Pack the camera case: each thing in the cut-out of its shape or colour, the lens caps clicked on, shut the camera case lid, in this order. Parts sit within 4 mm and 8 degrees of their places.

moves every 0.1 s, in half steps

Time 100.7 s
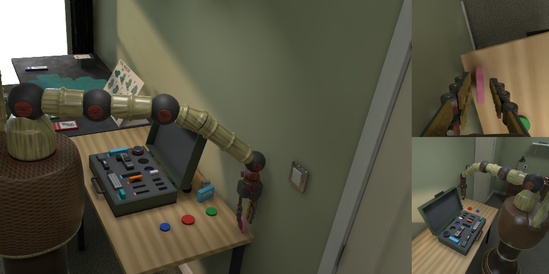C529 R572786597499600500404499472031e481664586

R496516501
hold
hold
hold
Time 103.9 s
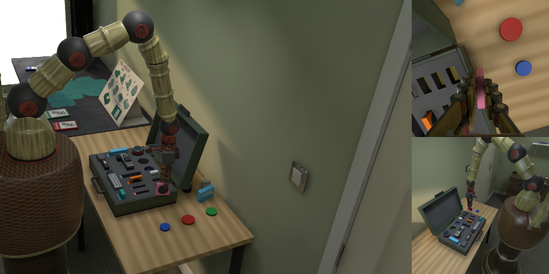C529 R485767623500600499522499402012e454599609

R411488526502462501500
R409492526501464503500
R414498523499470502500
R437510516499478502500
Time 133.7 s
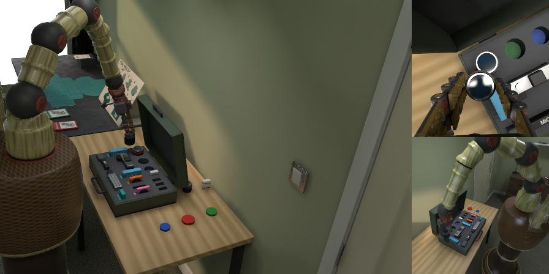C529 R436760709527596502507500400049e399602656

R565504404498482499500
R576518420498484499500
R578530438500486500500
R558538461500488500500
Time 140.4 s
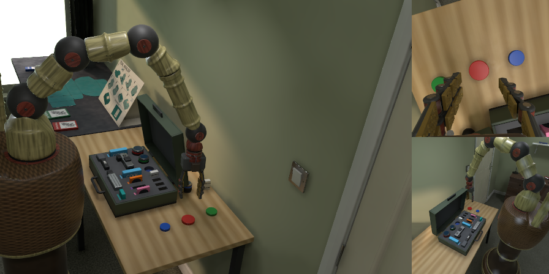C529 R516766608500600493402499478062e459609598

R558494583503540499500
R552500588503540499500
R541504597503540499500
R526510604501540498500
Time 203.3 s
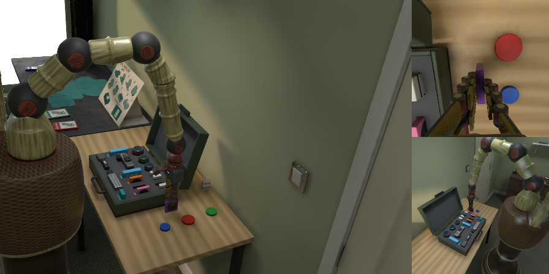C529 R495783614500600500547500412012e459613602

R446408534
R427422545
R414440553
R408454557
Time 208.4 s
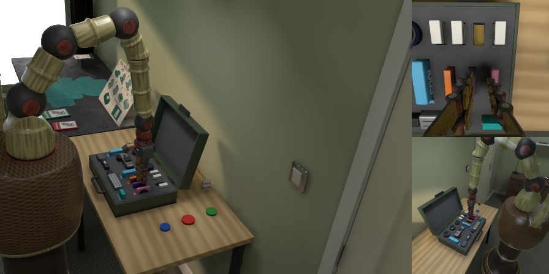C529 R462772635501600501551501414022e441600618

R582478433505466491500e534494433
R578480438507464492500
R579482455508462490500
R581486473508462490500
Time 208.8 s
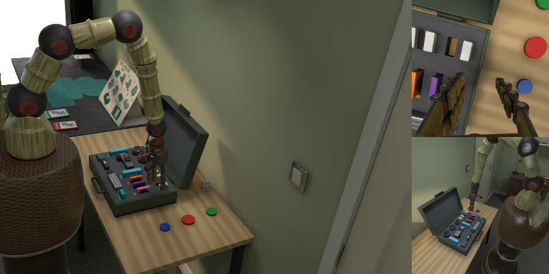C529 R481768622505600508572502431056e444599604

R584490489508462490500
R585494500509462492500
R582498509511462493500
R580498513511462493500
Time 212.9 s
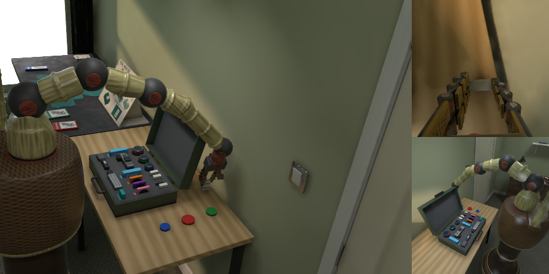C529 R534788665485590541594500534037e468658609

R503462437
R499462411500498500500
R489462397500496500500
R476458397498494499500
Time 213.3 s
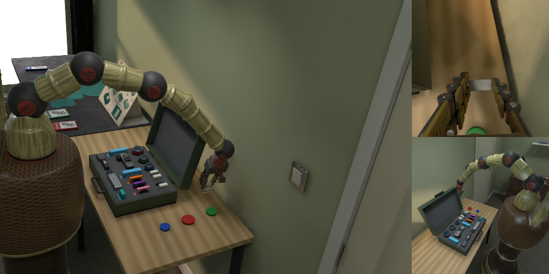C529 R534782650485590542594500535037e468648600

R454456406497494501500
R435454418497494501500
R414454437497492501500
R403456450497492501500
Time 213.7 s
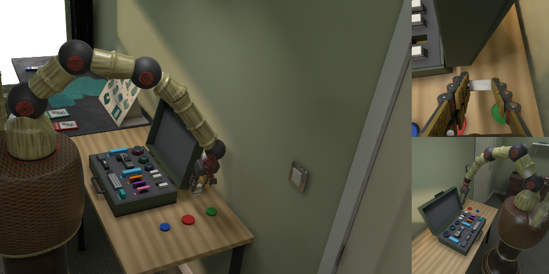C529 R522773633484590540592500539037e463633591

R396458464497492501500
R392460476499494502500
R391462496499494502500
R394466519499494502500
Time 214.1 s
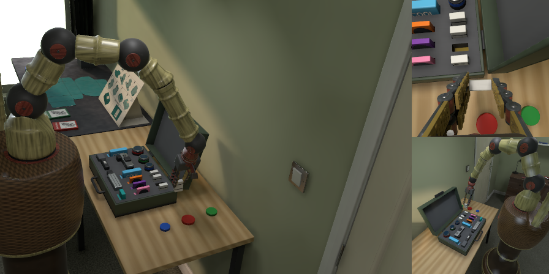C529 R502766627482590539591499542037e453617589

R406474552499494502500
R420486574501494503500
R436504575501494503500
R448520560
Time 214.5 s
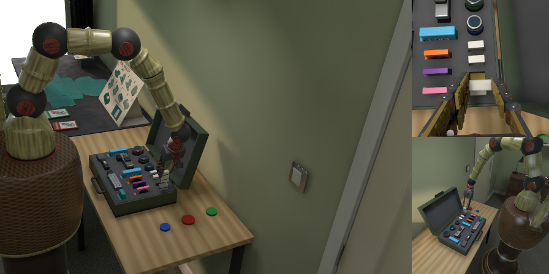C529 R485763640480590538589500546037e445612596

R464532536
R478534516
R491522501
R496506499
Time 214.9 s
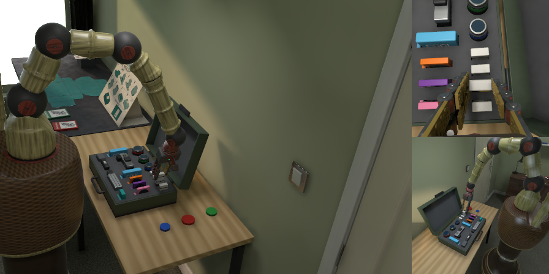C529 R480770645479590538589501546037e445616600

hold
hold
R498498499
R500504500500498500500
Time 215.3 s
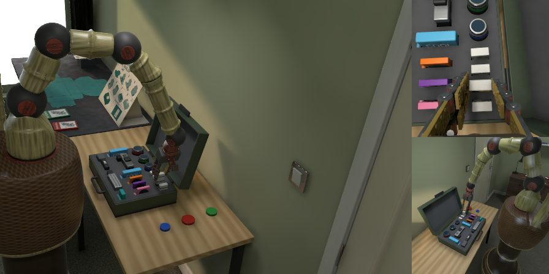C529 R480770645479590538589500546037e445616600

R501508498
R499508497
R499508497
R498508499
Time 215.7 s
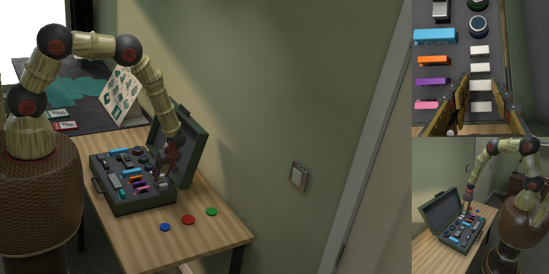C529 R480773645479590538588501547037e446618600

R498508499
R498508499
R498508499
R496508499
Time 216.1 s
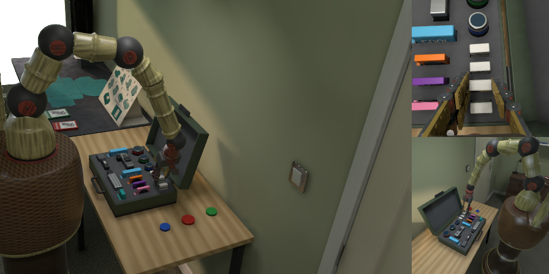C529 R480775645479590538588501547037e446620601

R498508499
R498508499
R498508499
R498508499
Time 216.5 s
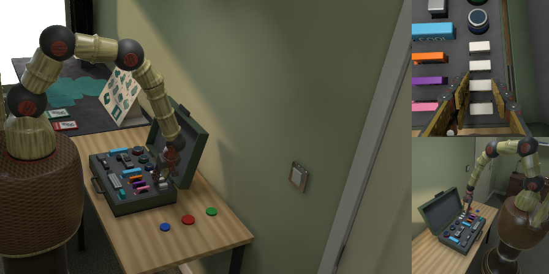C529 R480777645479590538588501547037e447622601

R498506499502500501510
R498502499502500501509
R496500499
hold
hold
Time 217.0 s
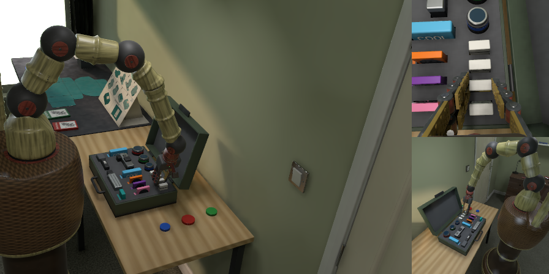C529 R480778645479590539588500547037e448623601

hold
R498498499
hold
hold
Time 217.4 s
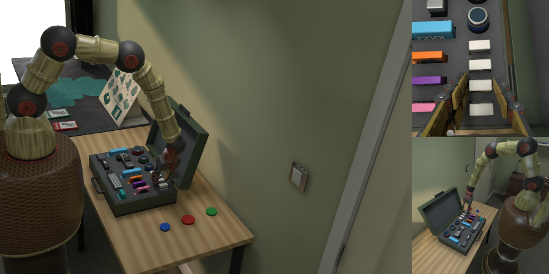C529 R480779645479590539588501547046e448624601

Re512498508
hold
hold
hold
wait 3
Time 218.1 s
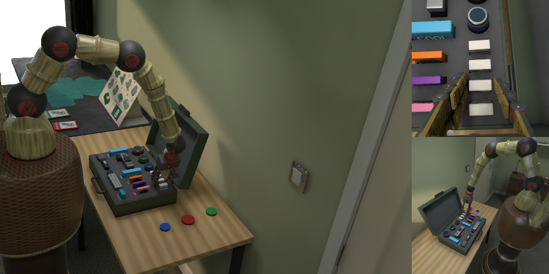C529 R480778645479590539588501547046e448623601

R499496497
hold
hold
hold
R503478491
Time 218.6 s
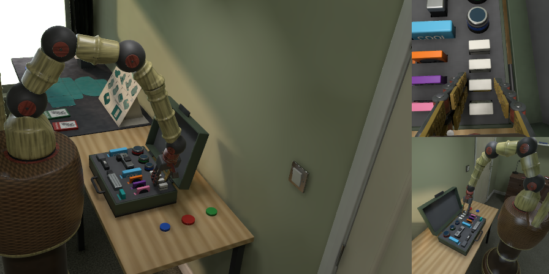C529 R481778645479590539588501547046e448623601

R507460481498500499516
R512454464495500496500
R512468447491500495500
R517490421486500493500
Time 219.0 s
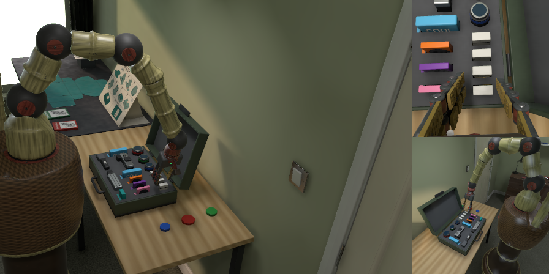C529 R483771638481591536588500547053e447616597

R519512401479500488500
R519530390473500486500
R517536389471500486500
R517540389469500485500
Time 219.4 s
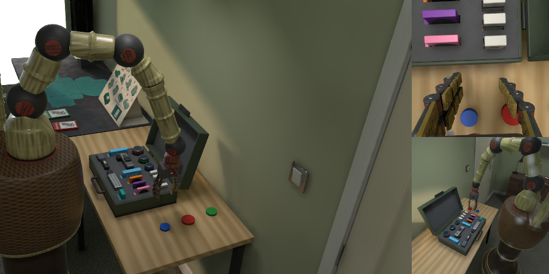C529 R487777614490598519588500547062e448615591

R514544391470500483500
R514546399474500485500
R512546411477500488500
R506544439484500492500
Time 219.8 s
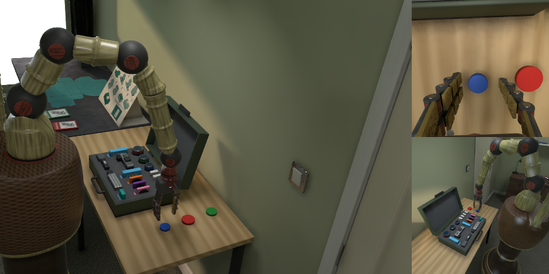C529 R490786597498600504588500547062e452619587

R503538467489500494500
R499522489
hold
hold
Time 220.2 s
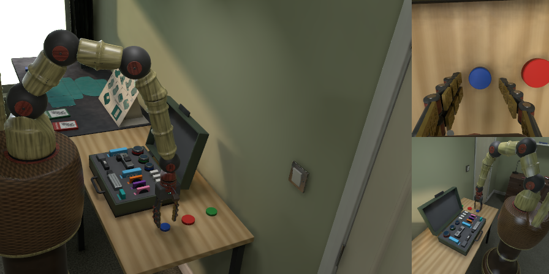C529 R491791592500600500588500547062e454623587

hold
hold
R498514499
R496528499499500502473
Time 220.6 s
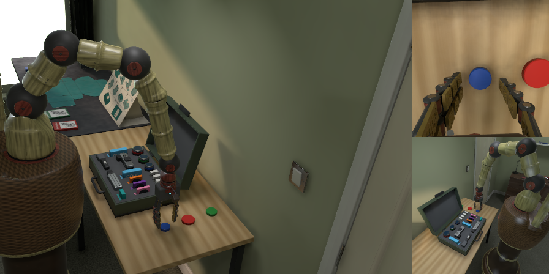C529 R491793592500600499588500547062e455624587

R496534499
R498524499
R498512499501500498500
R496502501
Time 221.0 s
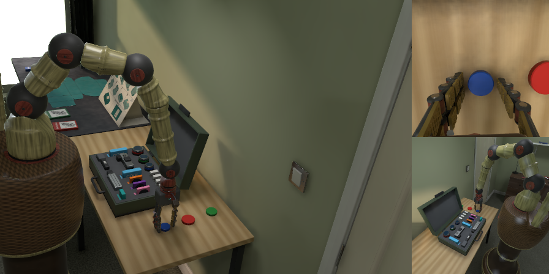C529 R491798592500600499588501547052e457629587

hold
hold
hold
hold
R498496499500500500492
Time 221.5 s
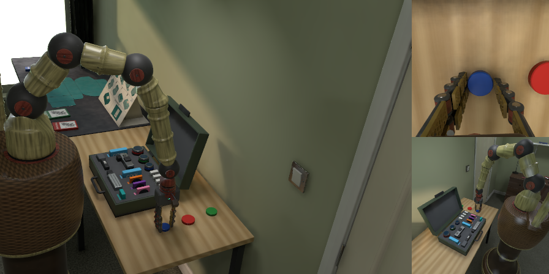C529 R491798592500600499588501547043e457629587

hold
hold
hold
R497474503
R496450507
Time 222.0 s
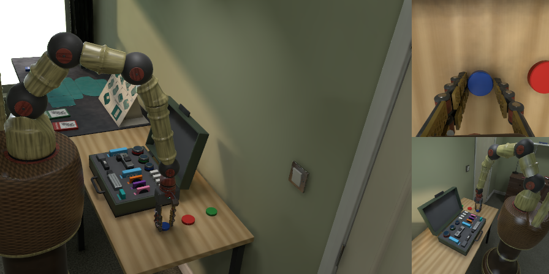C529 R491795592500600499588500547043e456628587

R492426525
R481418544
R474418569
R470430587
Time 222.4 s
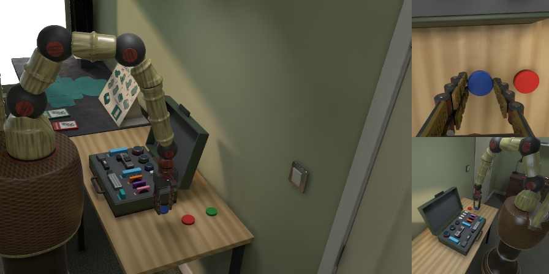C529 R488782600500600499588500547043e449615592

R468444599
R467454603
R464462606
R463470608
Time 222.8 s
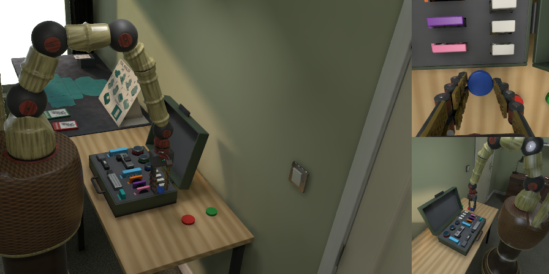C529 R481771623500600498588501547043e441607604

R462474610
R462478610504500501500
R462480610
R462484610
